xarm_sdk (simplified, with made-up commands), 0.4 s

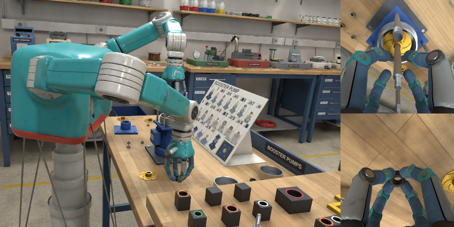R 441 -238 55, 0 0 -100, -37 93 0, 15, tips 0 -13 123, 14 0 123, 0 15 123, -14 0 123. L 391 51 233, 0 -1 -100, 92 39 0, 31, tips 0 22 123, 22 0 123, 0 -22 123, -22 0 123. Base. Camera 442 -1094 498, -4 96 -27, 100 7 7
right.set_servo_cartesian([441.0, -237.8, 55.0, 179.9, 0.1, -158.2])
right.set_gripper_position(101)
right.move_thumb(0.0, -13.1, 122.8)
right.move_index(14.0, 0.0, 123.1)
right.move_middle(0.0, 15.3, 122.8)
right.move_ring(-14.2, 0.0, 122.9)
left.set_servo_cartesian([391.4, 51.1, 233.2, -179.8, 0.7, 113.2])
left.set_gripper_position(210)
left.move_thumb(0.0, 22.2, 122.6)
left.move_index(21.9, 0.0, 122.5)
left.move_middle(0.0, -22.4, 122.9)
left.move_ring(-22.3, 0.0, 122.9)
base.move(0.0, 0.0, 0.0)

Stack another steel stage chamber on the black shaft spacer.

right.set_servo_cartesian([435.9, -204.0, 149.0, 179.9, 0.0, -158.2])
right.set_gripper_position(2)
right.move_thumb(0.0, -0.3, 115.0)
right.move_index(-5.7, 0.0, 111.4)
right.move_middle(0.0, -3.9, 112.0)
right.move_ring(4.9, 0.0, 111.4)
left.set_servo_cartesian([388.8, 77.5, 307.1, -179.7, 0.0, 113.6])
left.set_gripper_position(566)
left.move_thumb(0.0, 53.0, 122.7)
left.move_index(52.3, 0.0, 122.6)
left.move_middle(0.0, -52.2, 123.0)
left.move_ring(-52.2, 0.0, 123.0)
base.move(-0.1, 0.0, 0.0)
